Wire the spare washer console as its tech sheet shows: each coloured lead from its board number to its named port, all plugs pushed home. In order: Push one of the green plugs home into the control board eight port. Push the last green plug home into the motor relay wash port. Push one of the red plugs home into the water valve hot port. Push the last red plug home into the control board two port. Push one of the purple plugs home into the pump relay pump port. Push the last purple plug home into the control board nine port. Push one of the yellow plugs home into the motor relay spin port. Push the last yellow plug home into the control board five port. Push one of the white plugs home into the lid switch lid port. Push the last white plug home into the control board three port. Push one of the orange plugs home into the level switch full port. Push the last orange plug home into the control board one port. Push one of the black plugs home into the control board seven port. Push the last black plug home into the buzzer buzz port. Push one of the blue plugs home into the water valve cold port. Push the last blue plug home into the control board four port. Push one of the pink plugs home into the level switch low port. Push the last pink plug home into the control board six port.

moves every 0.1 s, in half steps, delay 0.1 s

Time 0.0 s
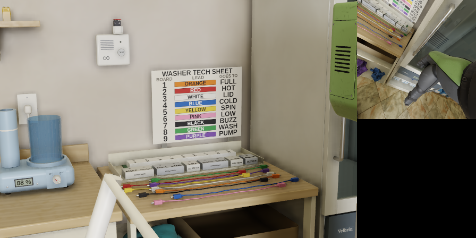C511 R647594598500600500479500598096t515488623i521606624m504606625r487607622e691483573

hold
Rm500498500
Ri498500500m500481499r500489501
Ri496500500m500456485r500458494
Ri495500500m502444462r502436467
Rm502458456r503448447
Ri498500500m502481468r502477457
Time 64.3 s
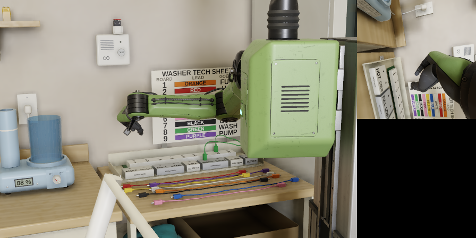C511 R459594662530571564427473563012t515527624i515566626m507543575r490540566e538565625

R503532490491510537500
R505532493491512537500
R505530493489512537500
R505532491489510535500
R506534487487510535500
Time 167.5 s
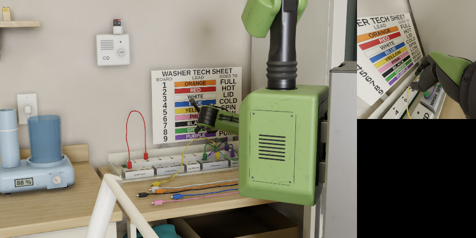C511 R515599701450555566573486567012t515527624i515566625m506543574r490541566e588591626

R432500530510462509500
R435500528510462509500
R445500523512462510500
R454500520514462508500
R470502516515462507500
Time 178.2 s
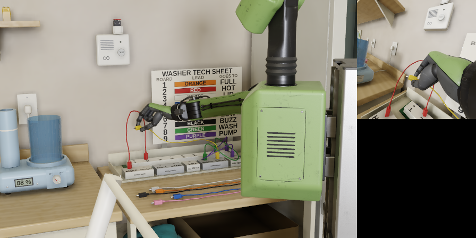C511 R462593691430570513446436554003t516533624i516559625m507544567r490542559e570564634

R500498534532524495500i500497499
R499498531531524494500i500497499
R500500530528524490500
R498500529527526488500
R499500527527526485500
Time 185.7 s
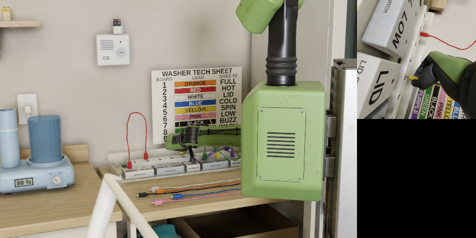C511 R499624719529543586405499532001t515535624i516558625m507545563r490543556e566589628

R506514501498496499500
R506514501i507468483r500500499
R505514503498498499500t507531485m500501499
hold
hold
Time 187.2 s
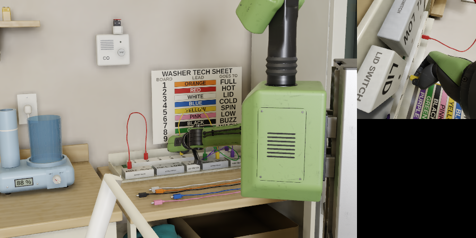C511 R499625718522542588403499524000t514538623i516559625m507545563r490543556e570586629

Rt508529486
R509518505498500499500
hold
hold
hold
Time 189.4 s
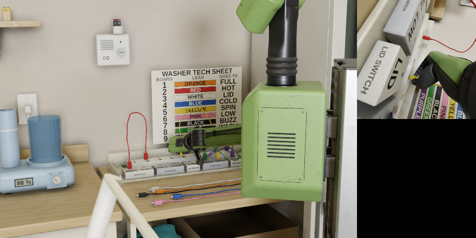C511 R500626719518542589402499521000t515537623i516558625m507545563r490543556e570585629

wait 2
R504510505t504516494i503482493
R502504505500500500500t500501500i500499500
R499502506t500498500i500501500
R498496504500502500500t500498500i500503500
R496486495501504498500t500497500i499504500
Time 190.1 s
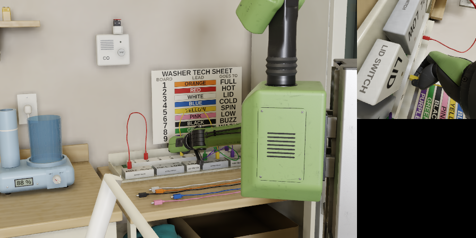C511 R500626719519542589402499521003t515534624i516560626m507545563r490543556e570585629

R492474482501506498500t500495500i499506500m500500502r500499502
R489464466503510499500t500494500i499504500m500498506r500499505
R487454457503514499500i500502500m499499504r500499505
R485442448506518501500m499499507r500499506
R484434441508518502500t500499501r500499505
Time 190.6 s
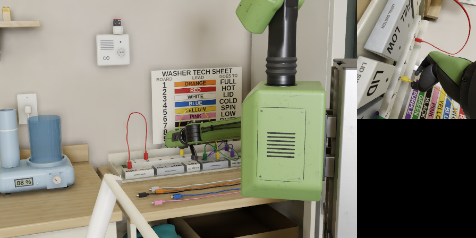C511 R497616711528540588405499531012t515528624i515566626m506544568r490541561e572578631

R488444448506516501500m500500505r500499504
R493458462506512501500
R497478480m500500502
R499490493m500500502r500500501
hold
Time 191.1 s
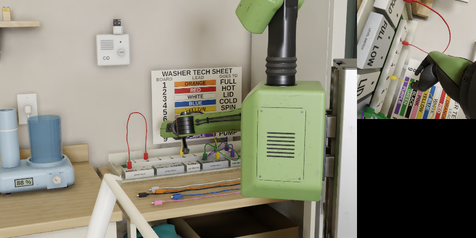C511 R495606702535537586408496538012t515527625i515566626m506543573r490540566e571575632

hold
hold
R500490500e498494499
R500474500e498478499
R500456500e500460500
R501446498e500450500
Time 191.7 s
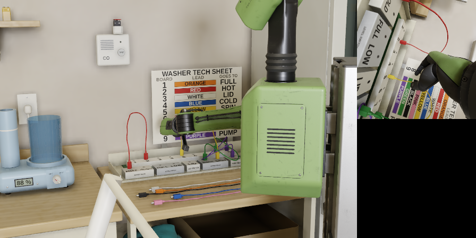C511 R495602702535537586408496539012t515527625i515566626m506543574r490541566e571570632

R501444498e499448502
R501452498e500452500
R502466501e501462498
R502484501e501480498
hold
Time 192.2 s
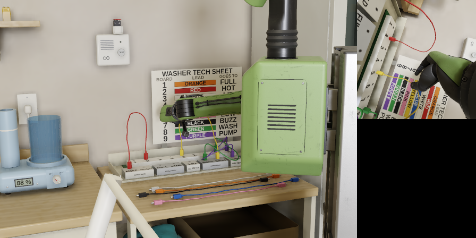C511 R496591702535537586408496539012t515527625i515566626m506543574r490541566e571560632

hold
hold
hold
R500500496497508501500
R501502494495514502500
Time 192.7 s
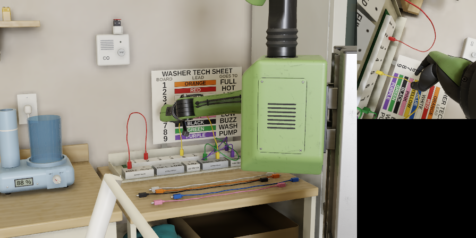C511 R496591702536537585409497540012t515527625i515566626m506543574r490541566e571562632

R499502497497504501500
R499498502503492499500
R502496501504490500500
hold
R498500499
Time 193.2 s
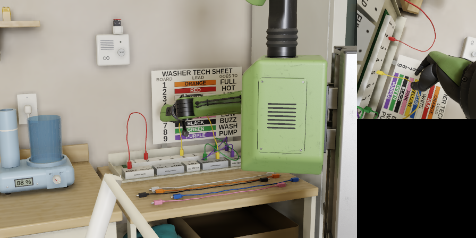C511 R496591702535537586408496539012t515527625i515566626m506543574r490541566e571560632

hold
hold
R500502491497506505500
R501506482492512510500
R495514468489516517500
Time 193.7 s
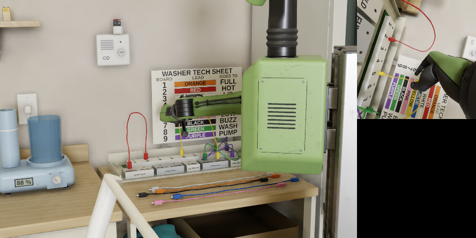C511 R496592700537540584410494543012t515527625i515566626m506543574r490541566e570563631

R490520456485518524500
R486524447482518529500
R485526444481516531500
R483526443483514532500
R487526445484512533500
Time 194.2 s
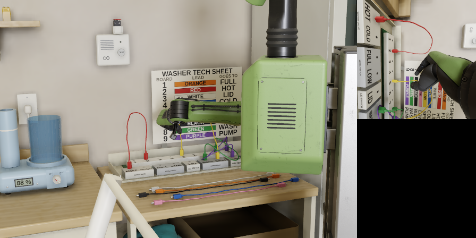C511 R492599687536561571420480557012t515527625i515566626m506543574r490541566e568573628

R490526447487510536500
R494526449487510536500
R496522452487510536500
R496522454487510536500
R499520456488510534500
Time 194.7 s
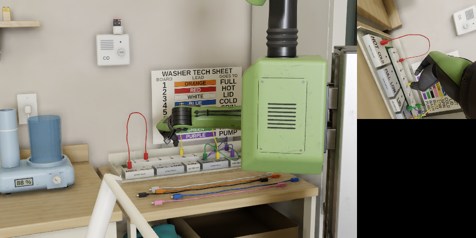C511 R490606674519578560435464567012t515527625i515566626m506543574r490541566e571573628

R499520456486512533500
R499522456484512533500
R496524454482512533500
R494528453480510532500
R491532450478508531500
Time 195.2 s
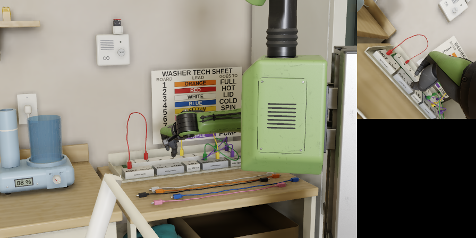C511 R489612662500588547455458578012t515527625i515566626m506543574r490541566e575574626

R487534445476508530500
R483534443475506529500
R482536445475506529500
R484534446475504529500
R490528456476504530500
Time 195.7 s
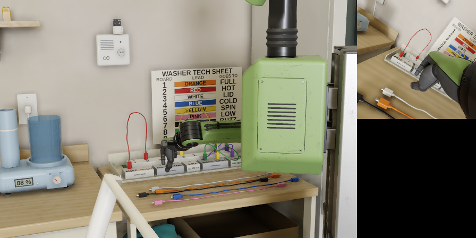C511 R484621647477593528470466589012t515527625i515566626m506543574r490541566e577583621

R498522467479506530500
R510514485483506527500
R518506501485504524500
R520500513490502518500
R515500510489498512500
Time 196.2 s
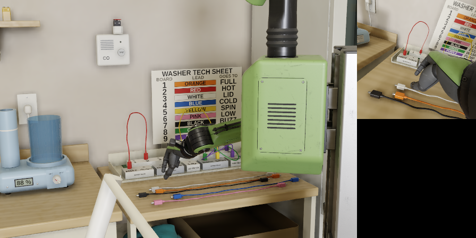C511 R486624644457589516480474594012t515527625i515566626m506543574r490541566e581568627

R505506503486494508500
R497518494482490504500
R496528491480490503500
R498528495483490502500
R501520498488494500500
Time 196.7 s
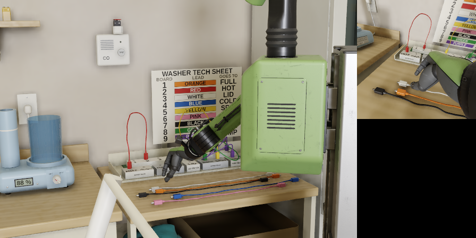C511 R485628643452588500474486596012t515527625i515566626m506543574r490541566e574548634

hold
hold
hold
hold
hold
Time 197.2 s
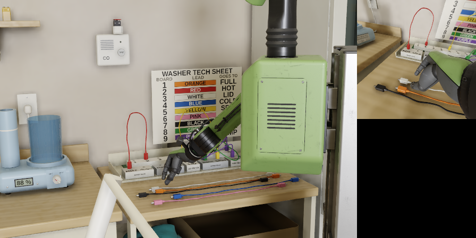C511 R485629643453588497473488596012t515527625i515566626m506543574r490541566e572546634

hold
hold
R491504500492496502500
R485512499481492506500
R482516499476490514500
R483520498478492524500
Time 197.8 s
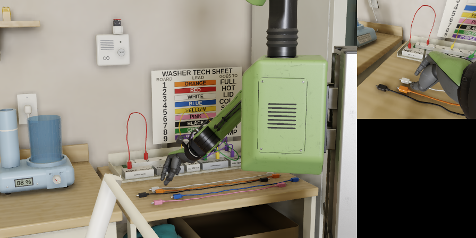C511 R483631642451586488470495595012t515527625i515566626m506543574r490541566e572546634

R484522496483496527500
R483524493488498525500
R483522493495498518500
R489516496497500510500
R496508498
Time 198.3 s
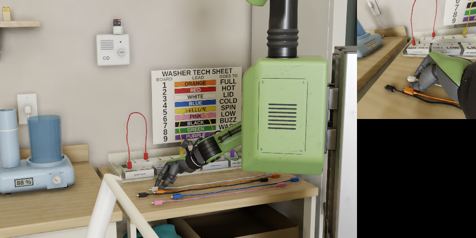C511 R479636641436573477467500594012t515528625i515566626m506543574r490541566e584569626

R500504500
hold
R500504500500500500500
hold
Rt499505500i500495500
hold
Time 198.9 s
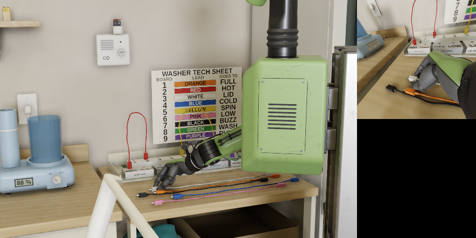C511 R479636641435572477467500594011t516528625i515565626m506544574r490541566e584570625

Rt499506500i500494500
Rt499506500i501493500
Rt499506500i501493500
Rt499506499i501492499
Rt499504498i500495498
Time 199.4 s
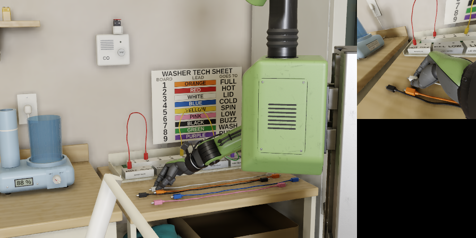C511 R478636641435572477467500594002t517534625i516559627m506544574r490541566e584571625

Rt499508497i501491497m500500498r500500498
Rt500513495i502487495m500500497r500500497
Rm500500497
Ri502486495m500500497r500500497
Rm500500497r500500497
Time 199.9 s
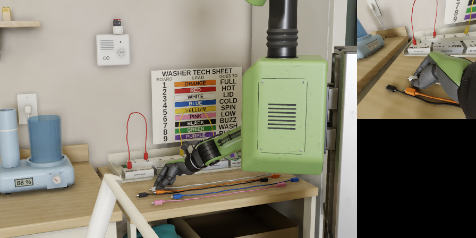C511 R478636641435572477467500594001t516535624i516558626m506544571r490541563e584571625

Rm500500497
Rm500500497r500500497
hold
Rm500500497r500501497
R503498499501500498500
R502492501502500496500m500500497r500501498
R500480500506502494500t500510497i501489496m500500497r500501498
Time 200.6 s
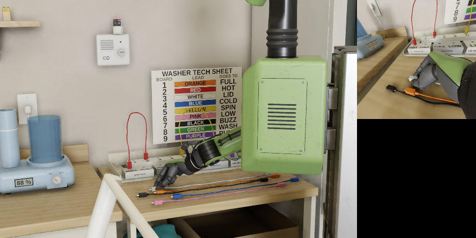C511 R478636641435573477467500594001t516535624i516558626m506544566r490542558e584569626

R500468500509502491500t500507498i501492497m500501498r500501499
R497458496516504488500t500506499i501493498m500501500r500501501e478446524
R496456495520506488500m500500502r500500502
R489466494525508491500
R484476496526508494500m500499502r500499502
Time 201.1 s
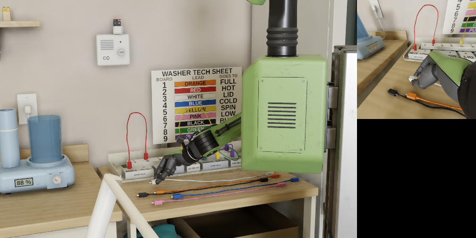C511 R478627641441580489470491595002t516534625i516558626m507544565r490543558e580562629

R483482498528508490500t501507498
R486480501528508483500m500500501
R492476510527508476500
R503470520526510473500m500500501
R514466528525512471500
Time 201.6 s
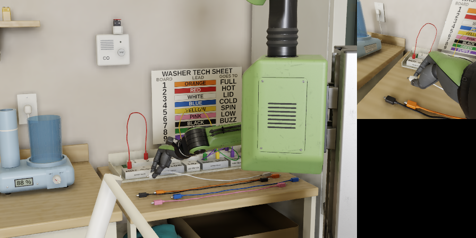C511 R476622643453587514474472592001t516535625i516558626m507544566r490542559e578582621

R522462535524512470500
R526460540524512470500
R527460542522512469500
R527462547520510468500
R526462548518510467500
